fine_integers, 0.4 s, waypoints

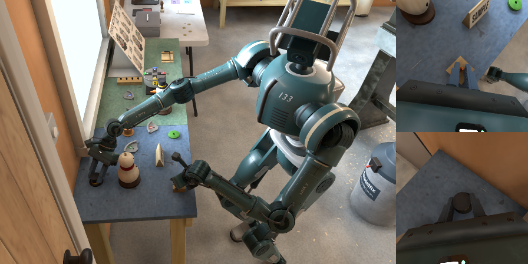R 741 -182 25, 54 36 -76, 54 -84 -1, 36. L 452 -33 39, 11 -57 -81, -98 -20 1, 12. Base. Camera 760 745 1057, -32 -66 -67, -91 41 3
74101,-18236,2543,-26621,-7853,-9724,3594,45233,-3308,3895,20684,-16851,6594,1239,0,0,0

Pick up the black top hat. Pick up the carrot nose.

70929,-18765,15547,-26553,-9943,-8964,2017,45935,-3703,9659,19330,-20876,8346,0,-8,15,-2
